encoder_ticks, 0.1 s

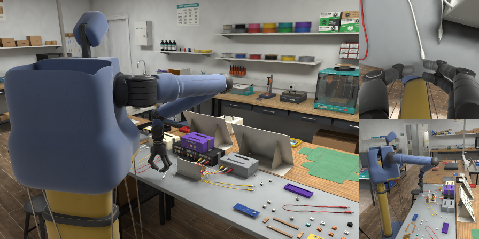R joints 88 38 -125 131 -64 -24 -74, 462 -192 62, -1 -2 -100, -31 -95 2, 15, tips 0 -20 159, 15 18 160, -15 18 160. Torso joints 904. Base. Camera -1071 -642 890, 93 19 -30, 20 -98 -1
3050,2483,623,3541,1325,1775,1205,15,0,-20,159,15,18,160,-15,18,160,904,0,0,2048

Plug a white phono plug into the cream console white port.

3044,2508,612,3556,1342,1751,1043,15,0,-20,159,15,19,161,-15,17,160,904,0,0,2048
